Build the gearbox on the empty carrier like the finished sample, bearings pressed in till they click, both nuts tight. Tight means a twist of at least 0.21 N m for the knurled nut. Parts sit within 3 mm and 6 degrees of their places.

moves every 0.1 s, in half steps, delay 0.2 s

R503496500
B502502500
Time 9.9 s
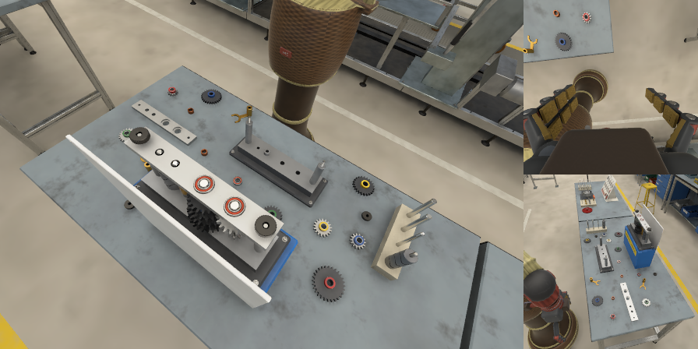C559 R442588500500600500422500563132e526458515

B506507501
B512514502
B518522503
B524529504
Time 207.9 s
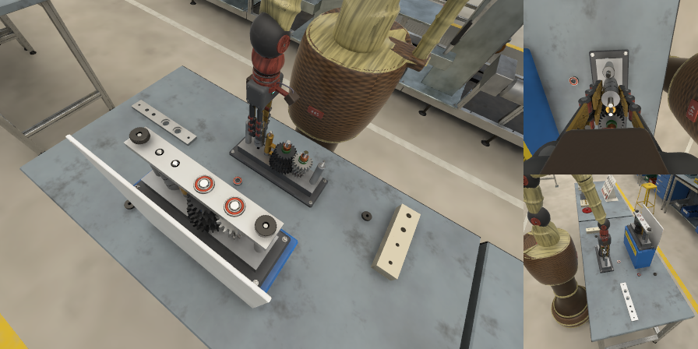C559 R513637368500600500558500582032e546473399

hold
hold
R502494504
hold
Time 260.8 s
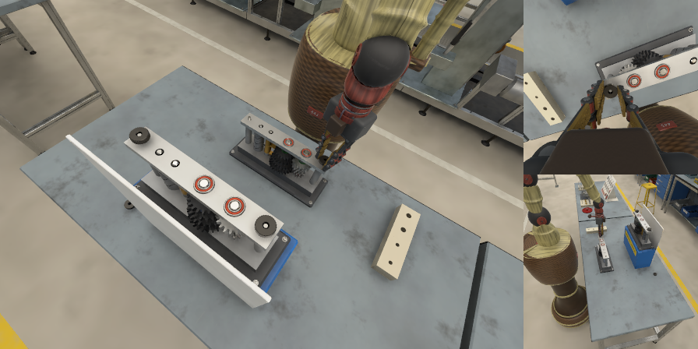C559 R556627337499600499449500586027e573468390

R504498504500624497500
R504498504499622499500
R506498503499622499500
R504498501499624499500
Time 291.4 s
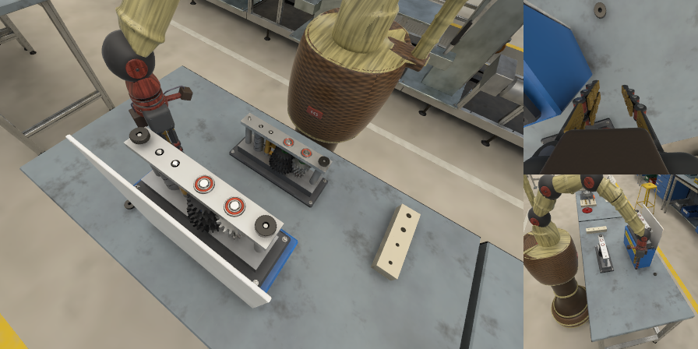C559 R448639344501600500439501579046e514497389

R425524422497464503500
R428526422499462501500
R434534427499462501500
R441540434497464503500
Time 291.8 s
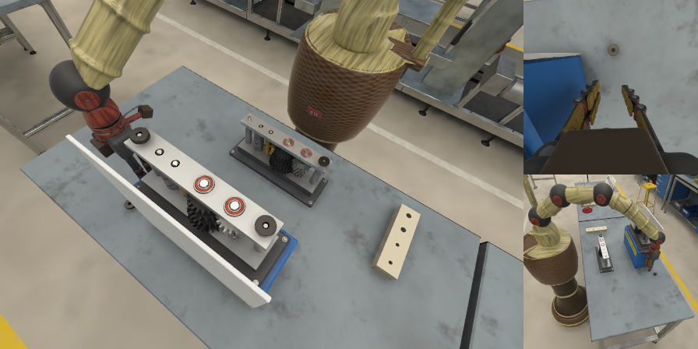C559 R431645329501600500419501559046e504515381

R461542454497470503500
R482536473497478503500
R497520489497488503500
R503504497
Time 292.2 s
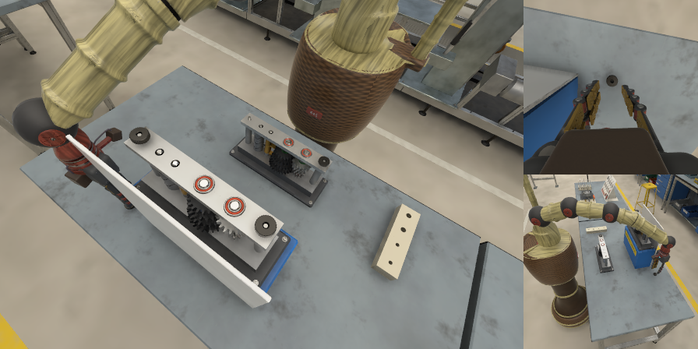C559 R419654317502600501407501538046e498540374

hold
hold
hold
hold
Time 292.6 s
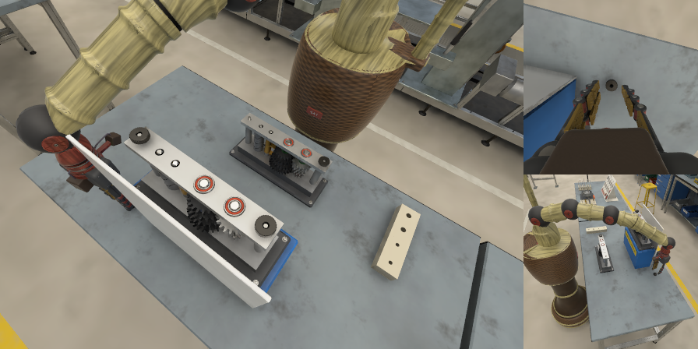C559 R419655316501600500406501534046e497544373

R506496500
R507496498
hold
R507496501
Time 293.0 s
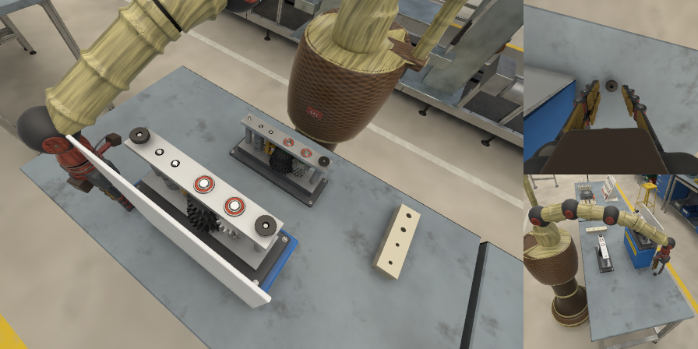C559 R419656316501600500406501535046e498544373

hold
hold
R503510506
R500526508501500501500
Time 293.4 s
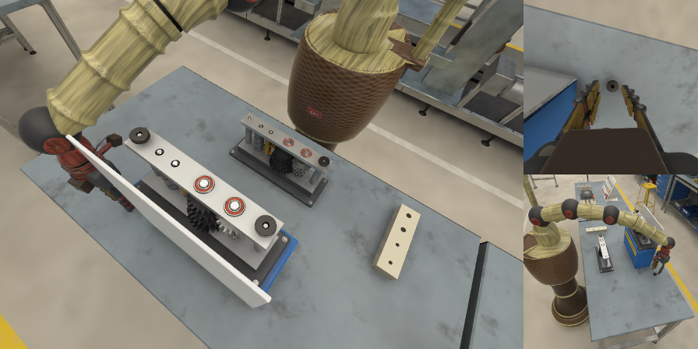C559 R419656315500600500406501535046e498544373

R500536508
R500532506
R503524506
R506516503
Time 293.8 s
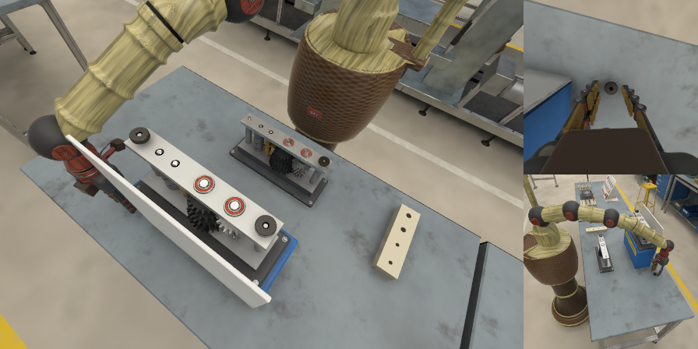C559 R419662316500600501406500535046e497549373

R506506503
hold
hold
R504496501500500500460
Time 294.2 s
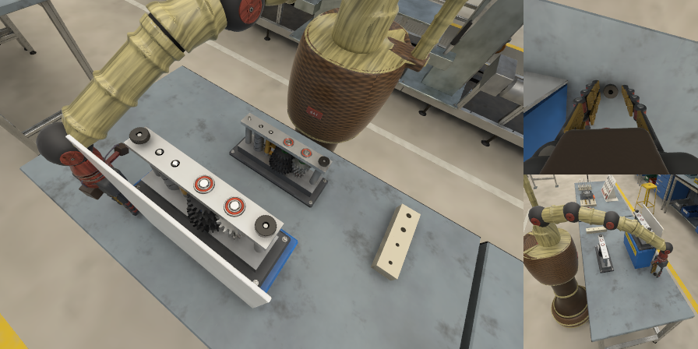C559 R419666317500600500406500535046e497552373

R504496501500500500460e501536499
R504496501499500501460e503534500
hold
R504492501500500500460
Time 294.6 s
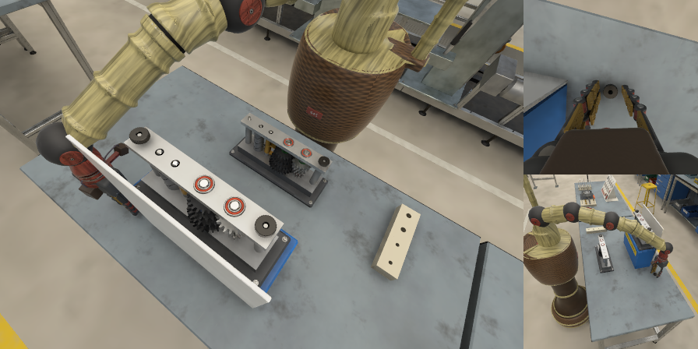C559 R419666317500600500406500535046e497553373

R506496503500500500462
hold
hold
hold
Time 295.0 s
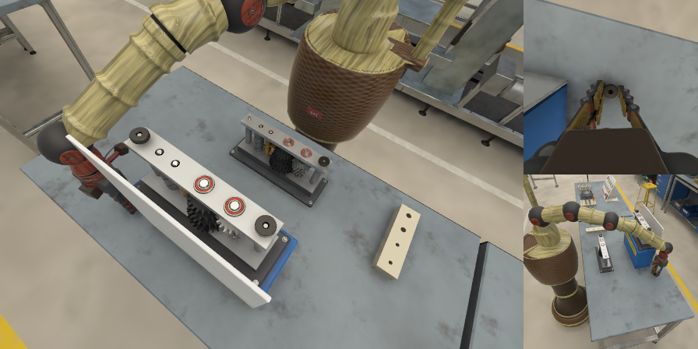C559 R419666317500600500406500535029e497553374

hold
hold
hold
R507472504500492500500
R513446506500482500500
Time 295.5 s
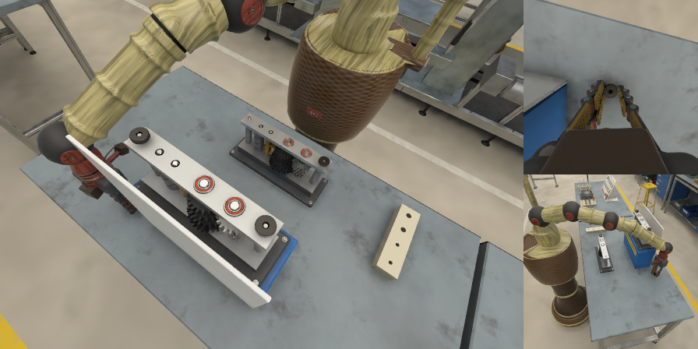C559 R419666317500600500406500535027e497553374

R528426520500464500500
R550428537501450499500
R566434549501442499500
R575442554501440499500
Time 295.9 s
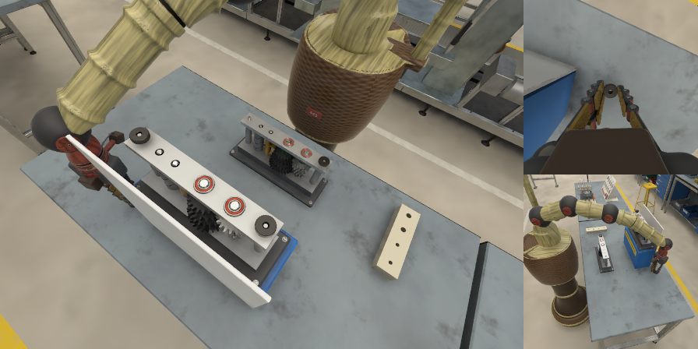C559 R422656319499600500401499516027e499541375

R582456558501442499500
R585460561501442499500
R588462561503442497500
R589462559503442497500
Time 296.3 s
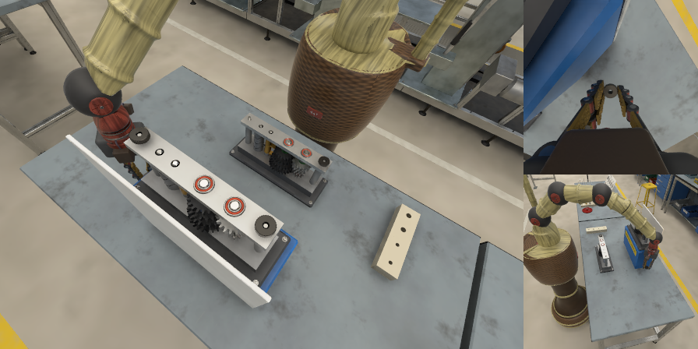C559 R438646331499600499404499474027e507516381

R592464556503442497500
R592464553501442499500
R595464550501444499500
R596464549501444499500
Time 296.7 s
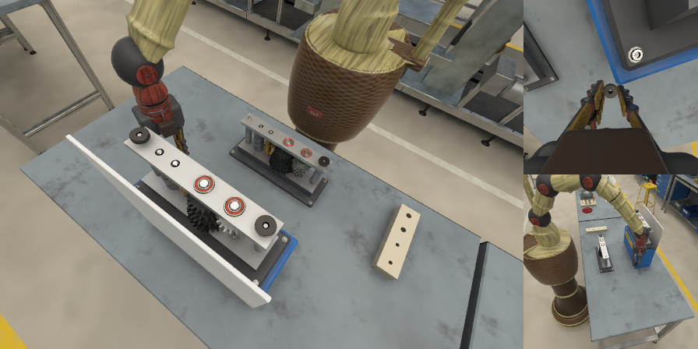C559 R456639344499600499423499436027e517498388

R597464545501442499500
R598464543501442499500
R598464540503442497500
R598464538503442497500
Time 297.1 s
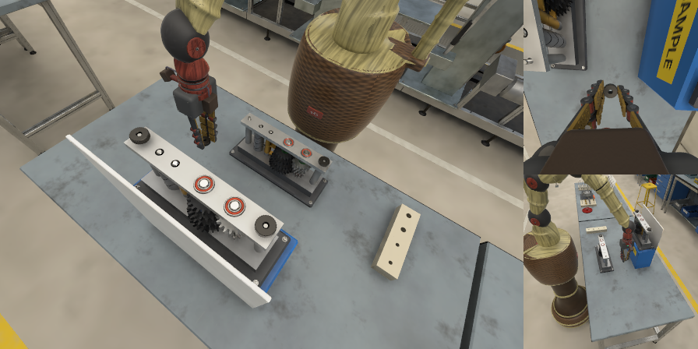C559 R476632354499600499456499410027e530484395

R600466539501442499500
R600466539501442499500
R594472539501442499500
R584478533501446499500
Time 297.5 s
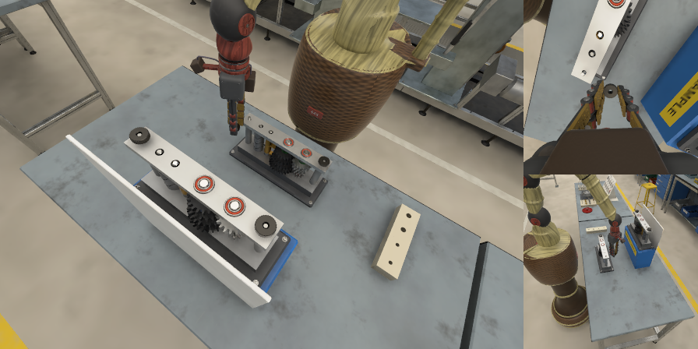C559 R497625362499600499497499400027e544473402

R562492524503456497500
R538502515501470496500
R515504508500484497500
hold
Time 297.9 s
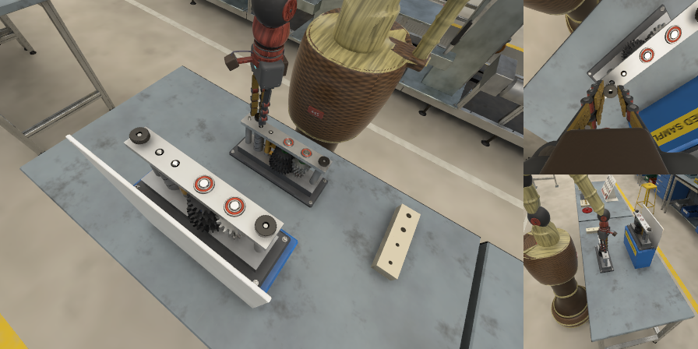C559 R513622369499600500532501405027e556466409

hold
hold
hold
hold
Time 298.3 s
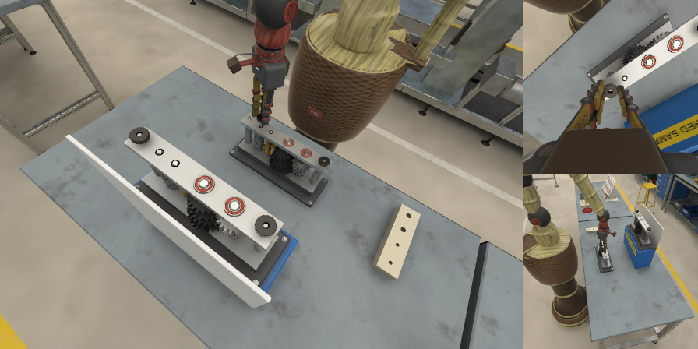C559 R514623369500600500536500407027e556466409

hold
R499498501
hold
hold
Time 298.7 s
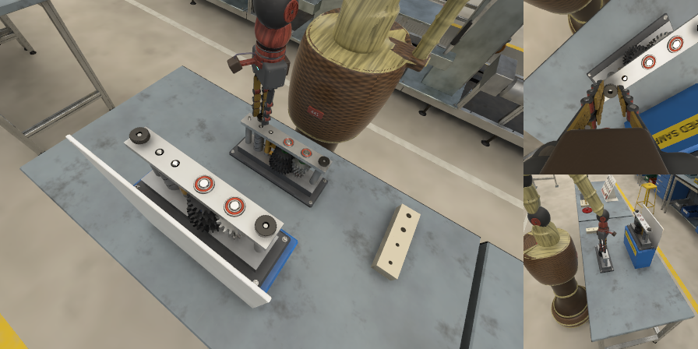C559 R514623369500600500536500407027e556466409

R500496503
hold
R495496506
R484498512
R474500517
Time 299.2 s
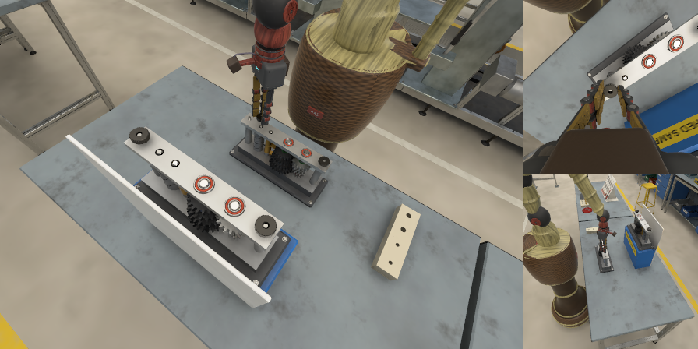C559 R513623369500600500536500407027e556466409

R471500520
R471500520
R475500518
R484502512
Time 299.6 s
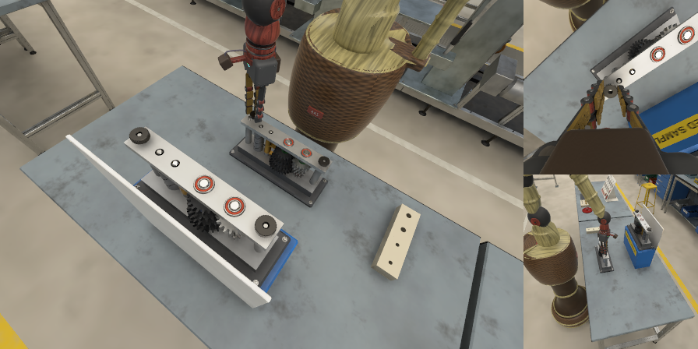C559 R508623372500600500536500407027e553467410

R492504506
R497504503
R501504501
R503504503
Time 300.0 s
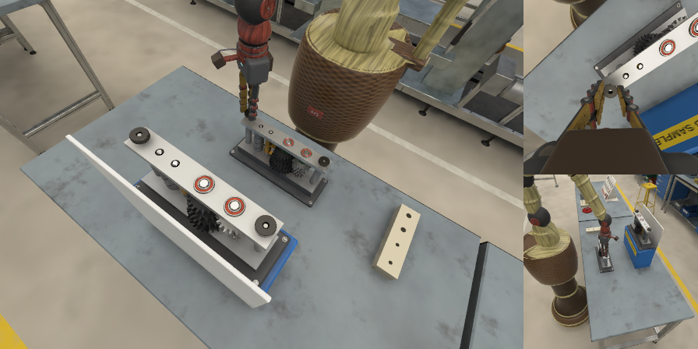C559 R504624374500600500536500407027e551468410

hold
hold
hold
R501502501
R501506501500508500500
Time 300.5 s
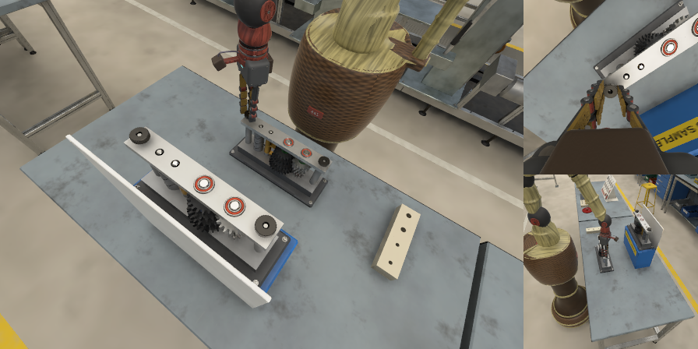C559 R504625374500600500536500407027e550469409

R501506501500550500500
R501500501500594500500
R500498503500618500500
R502498504500622500500
